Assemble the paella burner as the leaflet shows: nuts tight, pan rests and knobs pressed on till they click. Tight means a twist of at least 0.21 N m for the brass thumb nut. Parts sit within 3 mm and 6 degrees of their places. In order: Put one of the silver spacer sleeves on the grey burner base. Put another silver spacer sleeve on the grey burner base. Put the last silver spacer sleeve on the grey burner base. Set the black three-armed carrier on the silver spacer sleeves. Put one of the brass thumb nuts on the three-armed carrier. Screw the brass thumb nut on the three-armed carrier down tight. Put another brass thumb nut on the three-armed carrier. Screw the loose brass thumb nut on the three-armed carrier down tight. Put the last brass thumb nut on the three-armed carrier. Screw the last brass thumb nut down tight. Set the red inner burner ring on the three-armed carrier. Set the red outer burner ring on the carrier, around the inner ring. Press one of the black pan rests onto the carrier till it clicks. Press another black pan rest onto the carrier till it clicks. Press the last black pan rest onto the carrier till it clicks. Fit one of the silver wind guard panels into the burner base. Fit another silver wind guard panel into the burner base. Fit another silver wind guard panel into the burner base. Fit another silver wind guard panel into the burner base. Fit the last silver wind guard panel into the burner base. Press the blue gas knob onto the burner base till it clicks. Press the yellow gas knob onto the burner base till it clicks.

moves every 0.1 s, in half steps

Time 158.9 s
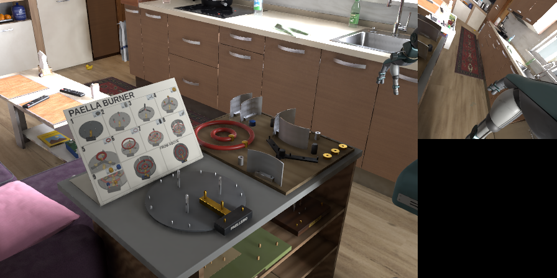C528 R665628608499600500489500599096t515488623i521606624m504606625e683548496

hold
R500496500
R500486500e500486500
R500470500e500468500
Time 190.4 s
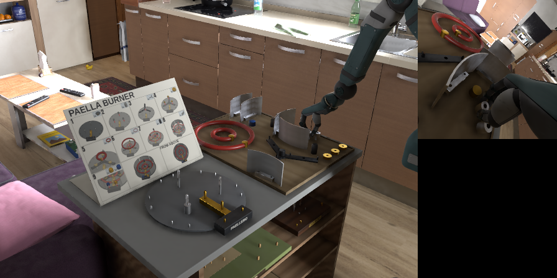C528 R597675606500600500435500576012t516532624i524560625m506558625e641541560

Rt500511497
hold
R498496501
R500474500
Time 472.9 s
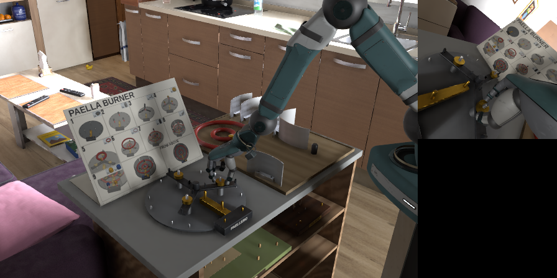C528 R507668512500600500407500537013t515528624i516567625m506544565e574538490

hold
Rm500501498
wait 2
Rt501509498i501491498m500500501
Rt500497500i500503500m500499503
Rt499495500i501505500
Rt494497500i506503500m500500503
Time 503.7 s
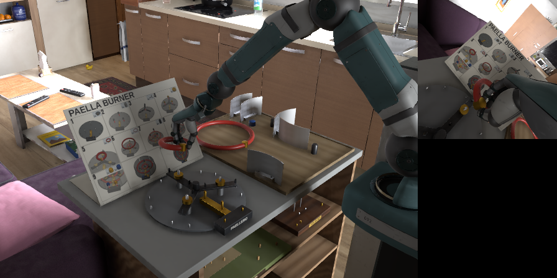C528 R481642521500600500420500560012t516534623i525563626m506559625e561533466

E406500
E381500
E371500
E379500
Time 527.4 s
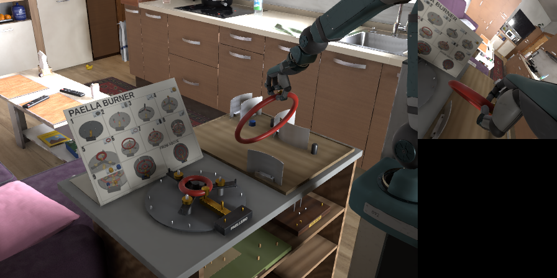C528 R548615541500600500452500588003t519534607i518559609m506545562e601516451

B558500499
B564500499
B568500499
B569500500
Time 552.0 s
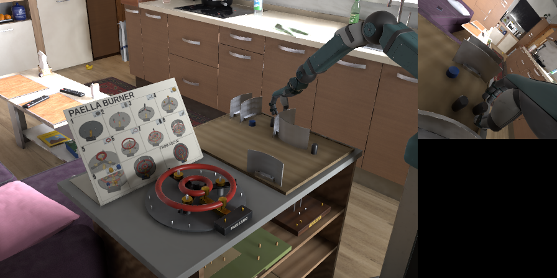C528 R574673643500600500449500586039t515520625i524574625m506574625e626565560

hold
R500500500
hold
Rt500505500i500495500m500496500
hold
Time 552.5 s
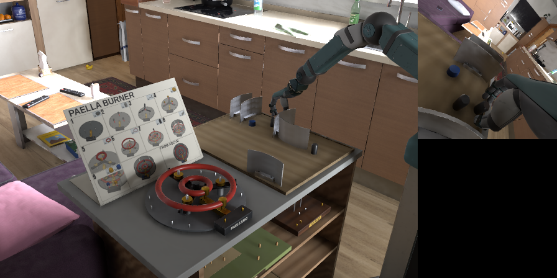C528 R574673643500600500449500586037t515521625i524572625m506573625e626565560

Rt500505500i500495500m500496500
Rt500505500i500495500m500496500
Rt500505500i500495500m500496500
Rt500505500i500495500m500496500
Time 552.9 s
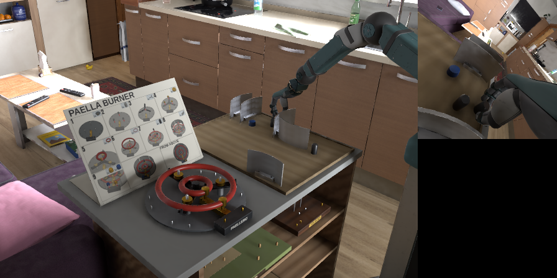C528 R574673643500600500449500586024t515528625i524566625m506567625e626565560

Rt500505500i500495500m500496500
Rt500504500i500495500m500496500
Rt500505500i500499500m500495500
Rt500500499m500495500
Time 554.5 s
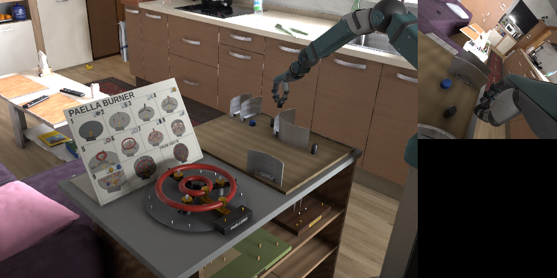C528 R573654642500600500449499586014t515533624i524561626m506562625e629554555

R459430449498490499500t502517495i499491497m500493497
R442458429498486499500t502518494i498490497m500492497
R433484416498484499500t503519494
R428496412500482500500i498490496
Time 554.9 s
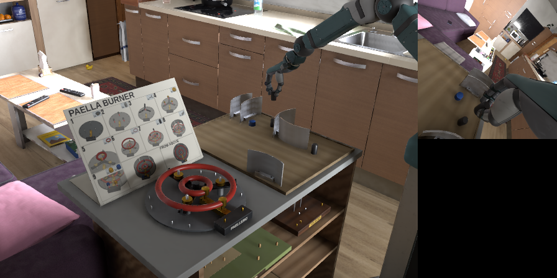C528 R563643629500600500441500581014t515533624i524561626m506562625e627545546

R428500412500482500500
R426500411500482500500
R426500411500482500500
R428500409500480500500
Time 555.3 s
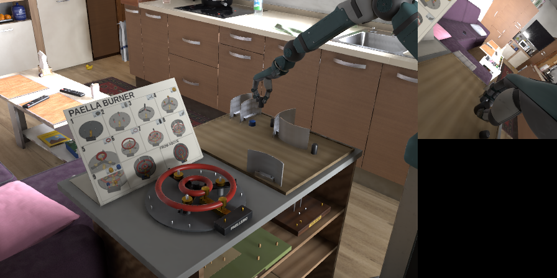C528 R550643613500600500432500573013t515533624i524561625m506562625e622543539

R426498411500480500500
R426498411500482500500
R426500411498482499500
R428500409500480500500
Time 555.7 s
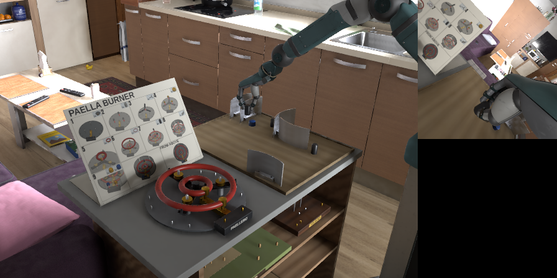C528 R533643593500600500421500562013t515533624i524561625m506562625e616542532

R428500409500480500500
R428500409499482502500
R426500411499482502500
R428500409500482500500
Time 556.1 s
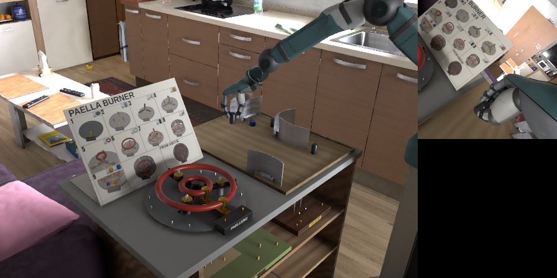C528 R519643574500600500414500550013t515533624i524561625m506562625e610544526

R428498409500482500500
R428498409500482500500
R428500409500482500500
R428500409500482500500
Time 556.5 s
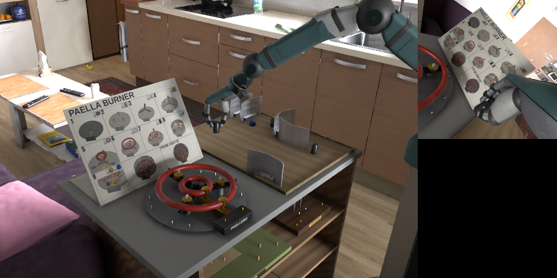C528 R504643556500600500408500538013t515533624i524561625m506562625e603548519

R431500409500484500500
R429500410499484502500
R429500410500484503500
R431500412502484501500
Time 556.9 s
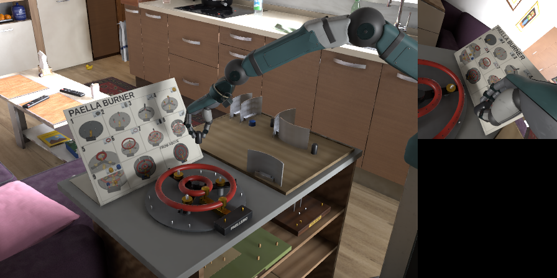C528 R491643540501600500404501528013t515533624i524561625m506562625e596555512

R434504417500486500500
R442510426499488502500
R459526444499492502500
R472538462500494503500
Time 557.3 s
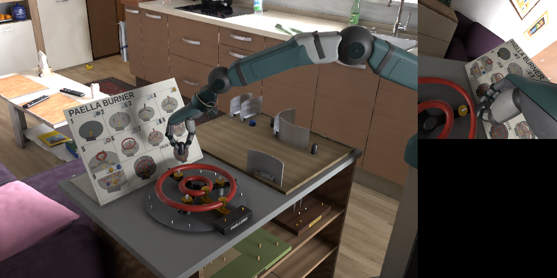C528 R478645525500600500402500519013t515533624i524561625m506562625e589566507

R486544480
R494538492500498500500
R500524497
hold
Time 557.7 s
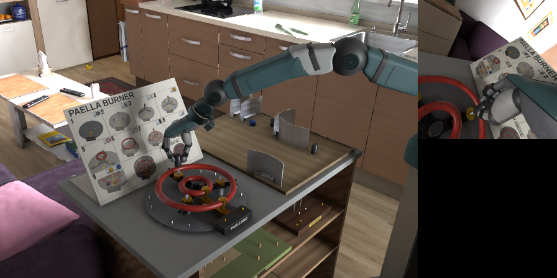C528 R475654521501600500401501516013t515533624i524561625m506562625e586571506

hold
hold
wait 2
R502504501
R503508500
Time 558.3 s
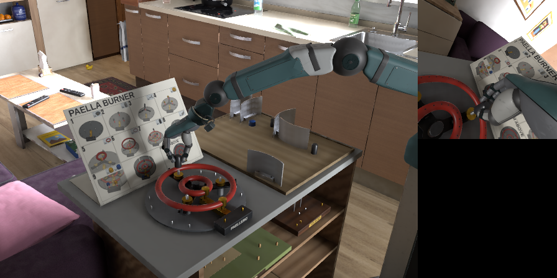C528 R475654521500600500401500516013t515533624i524561625m506562625e586571506

R503512500
R501510498
R501510498t502518494m500491496
R501510498
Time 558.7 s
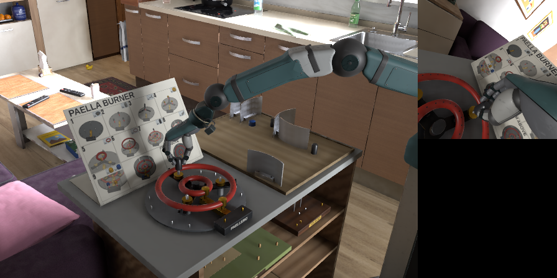C528 R476656521500600500401500516013t515533624i524561625m506562625e586572506

R500512500
R500510500
R500510500
R500512500
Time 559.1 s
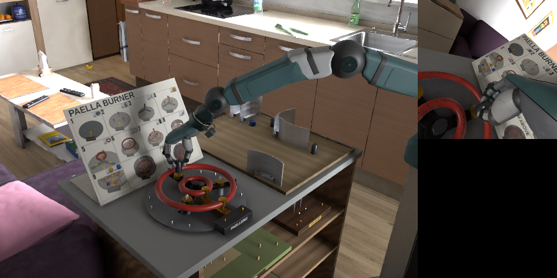C528 R476659521500600500401500516013t515533624i524561625m507562625e586573506

R500512500
R502512501
hold
R501508498500500500500
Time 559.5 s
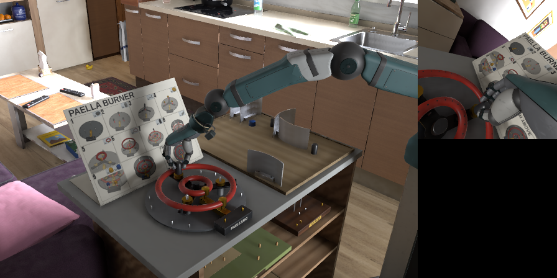C528 R476660521500600500401500516013t515533624i524561625m507562625e586574506

hold
hold
R500500500500500500500
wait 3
Rt501515495i498491497m499492497
R500504500t501507498i499496499m500497499
R503506500t500499500i500501500m500501500
R503506500t500497500i500503500m500503500
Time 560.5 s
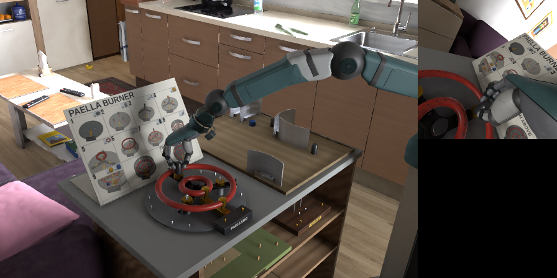C528 R476660521499600500401499516015t515532624i524562625m506563625e586574506

Rt500495500i500504500m500504500
Rt500490500i500509500m500509500
Ri499509500m500509500
Rt500495500i499506500m500504500
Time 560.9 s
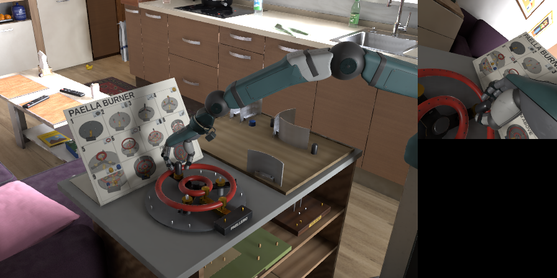C528 R476661521500600500401500516032t515524624i524570625m506572625e586574506

Ri500501500
Rm500498500
hold
R500500500
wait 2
R500476500
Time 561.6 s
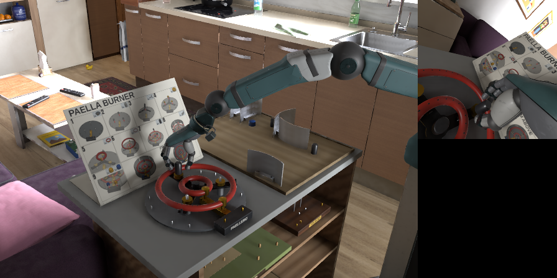C528 R476661521500600500401500516034t515522624i524571625m506571625e586574506

R502450501
R508430507
R520426514498502499500
R544440532498506499500
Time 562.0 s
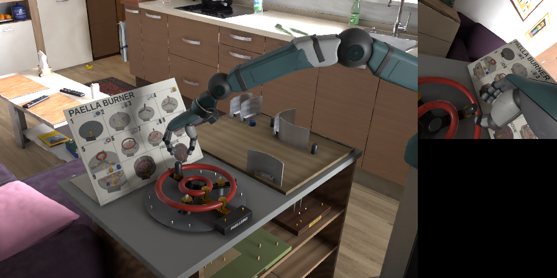C528 R479647523500600500402500518034t515522624i524571625m506571625e589566506

R566462552500510500500
R581482562500512500500
R583494563500512497500
R584500564500514497500
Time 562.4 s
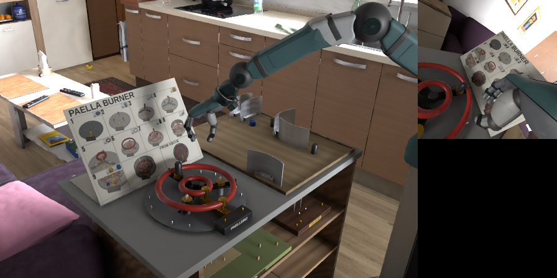C528 R495643535500600500403500526034t515522624i524571625m506571625e598551510

R583500566498514499500
R585500567500514500500
R585500567501514498500
R584500564500516497500
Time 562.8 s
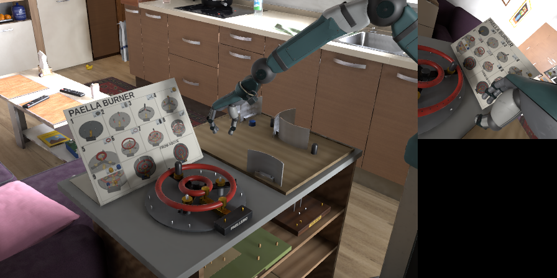C528 R513643548499600500407499536034t515522624i524571625m506571625e608541515

R584500564500516497500
R579500562500516500500
R573500560500514500500
R565500553501512498500
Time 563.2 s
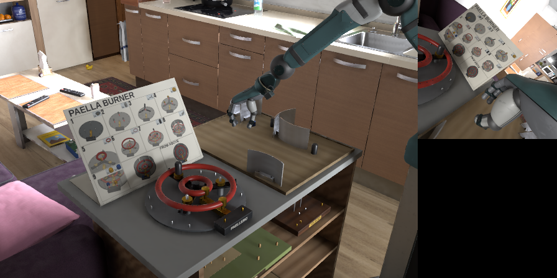C528 R528643560499600500411499546034t515522624i524571625m506571625e616535518

R554500544500510497500
R533500526498508499500
R514500512
hold
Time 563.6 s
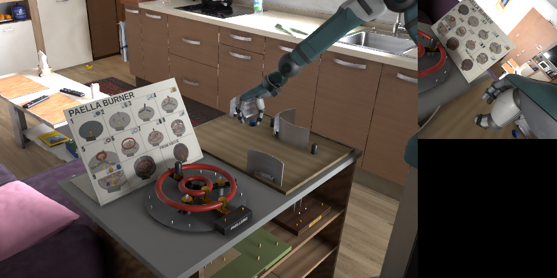C528 R534643565500600500414500550034t515522624i524571625m506571625e619534520

hold
hold
R500500500
B502500500
B509500500
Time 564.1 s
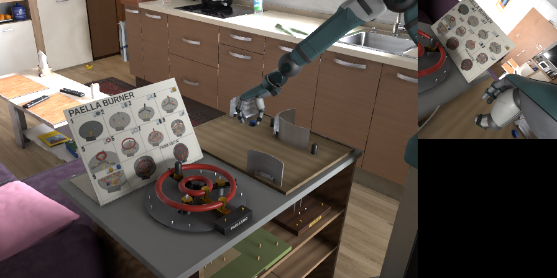C528 R534643565500600500414500550034t515522624i524571625m506571625e619534520

B519500500
B529500500
B538500500
B546500501
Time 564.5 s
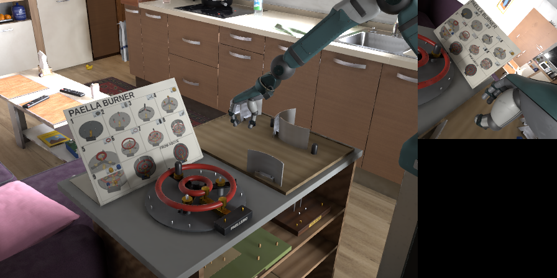C528 R526643557500600500414500550034t515522624i524571625m506571625e611534512

B554500501
B560500501
B565500500
B569500501
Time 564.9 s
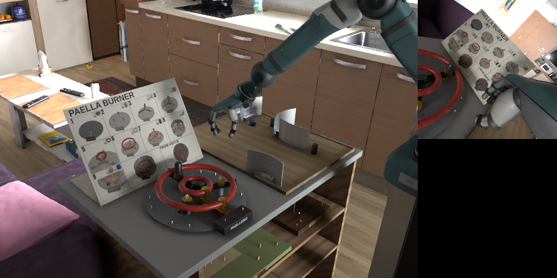C528 R508643540500600500414500550034t515522624i524571625m506571625e593534496

B572500501
B572500501
B571500500
B568500500
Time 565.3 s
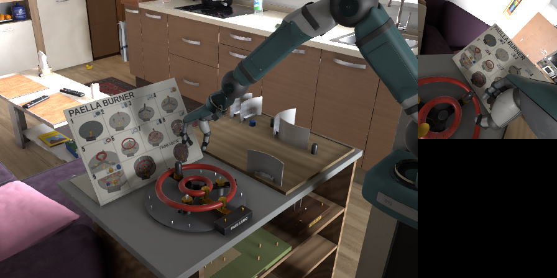C528 R486643519500600500413500550034t515522624i524571625m506571625e572534475

B564500501
B560500501
B554500501
B546500500
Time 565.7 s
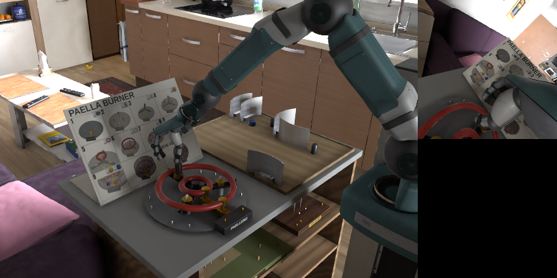C528 R470643503500600500413500550034t515522624i524571625m506571625e553534457

B537500500
B528500500
B518500500
B508500500
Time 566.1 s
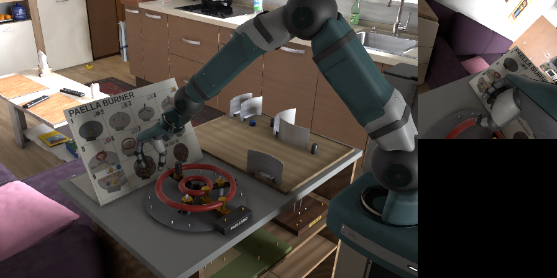C528 R459643493500600500413500550034t515522624i524571625m506571625e544534449

B502500496
B499500488
B499500478
R500500500 B500500468
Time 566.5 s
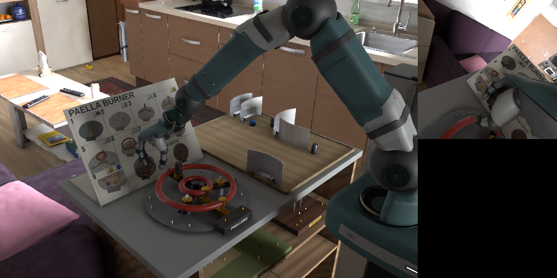C528 R461643497500600500415500552034t515522624i524571625m506571625e545534450

B500500459
B500500450
R502500501 B500500442
B500500436
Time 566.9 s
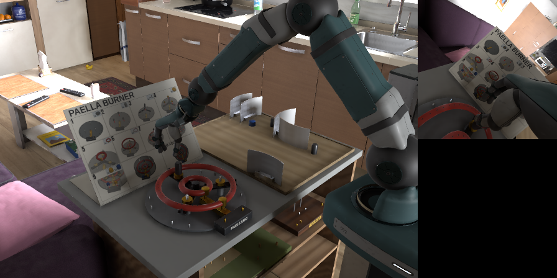C528 R471643516500600500423500564034t515522624i524571625m506571625e548534458

B500500430
B500500425
R501500503 B500500420
B500500418
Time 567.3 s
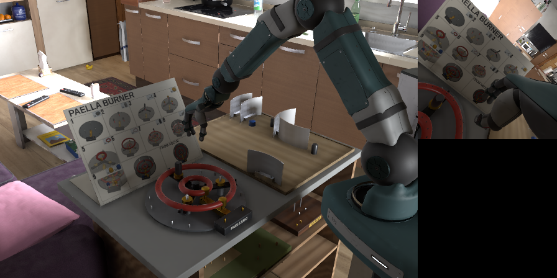C528 R492643542500600500438500579034t515522624i524571625m506571625e554534469

R502500501500500500500 B500500415
B500500415
B500500415
B500500417
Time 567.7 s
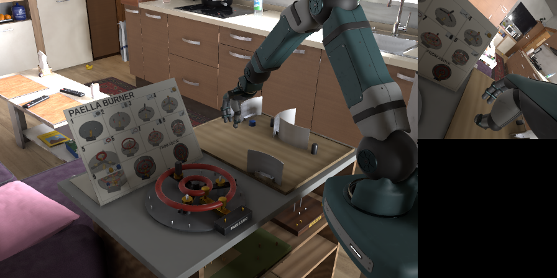C528 R522643565500600500459500591034t515522624i524571625m506571625e565534479

B500500419
B500500425
B500500429
B500500435
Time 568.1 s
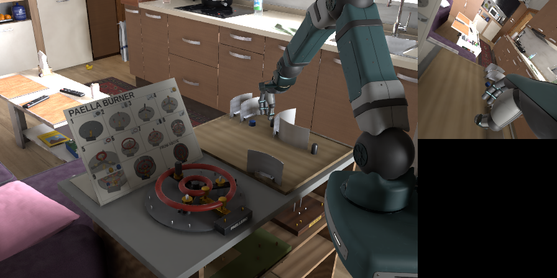C528 R554643580500600500481500598034t515522624i524571625m506571625e576534486

R500500500 B500500441
R498500500 B500500449
B500500458
B500500467
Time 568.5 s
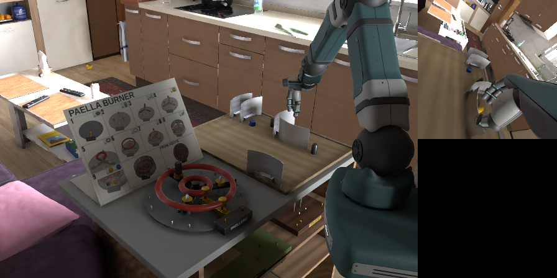C528 R577643585500600500496500600034t515522624i524571625m506571625e585534489

B500500476
R499500498 B500500485
R497500499
hold
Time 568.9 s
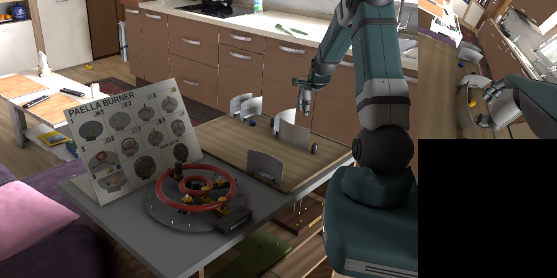C528 R584643586500600500501500600034t515522624i524571625m506571625e587534490

hold
hold
R516500486500504500500t500499500i500501500m500501500
R534500469500506500500t500498500i500502500m500502500
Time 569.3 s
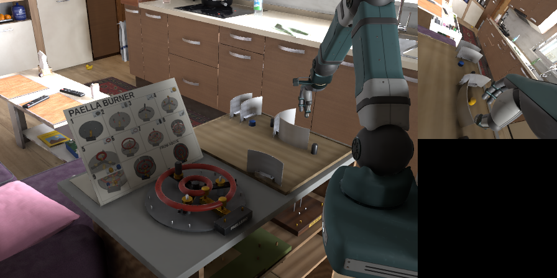C528 R586643584500600500502500600035t515522624i524572625m506572625e588533490

R547504458500508500500
R550512455500510500500
R539530467500508500500
R525544481
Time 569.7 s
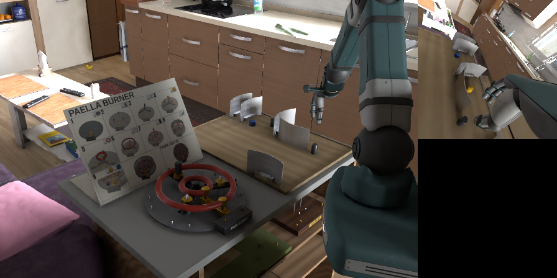C528 R594647577500600500508500600038t515520624i524573625m506573625e591531486

R514550491499502498500
R508542497
R502524499
R500508500500500500500
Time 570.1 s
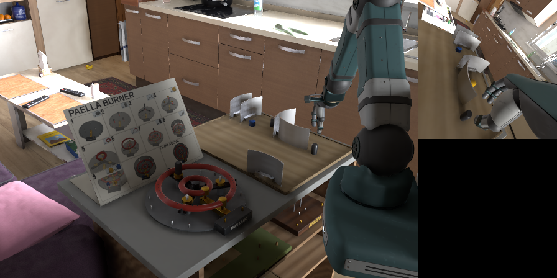C528 R596655576500600500509500600038t515520624i524573625m506573625e592534491

hold
hold
R501516502t500501500
R501534502t501506500i499497500m500498500
R500550500t500502500i500498500
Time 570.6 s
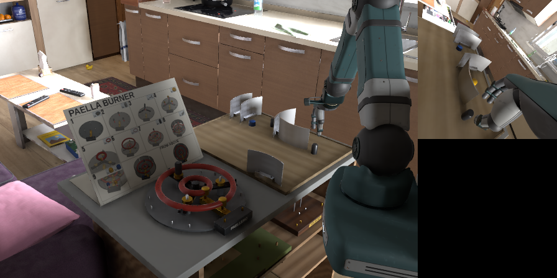C528 R596658576500600500509500600036t515522624i524573625m506573625e592536493

R500558500t500507499i499496500m500497500
R500556500t500499500i500499500m500499500
R500550500
R499540498
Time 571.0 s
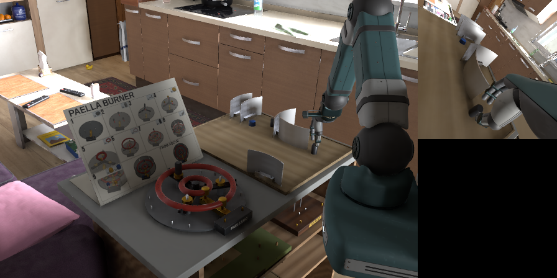C528 R596669576500600500509500600031t515524624i524570625m506571625e593543499

R499528498i500501500
R500514500
hold
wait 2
Rt500505500i500495500m500496500
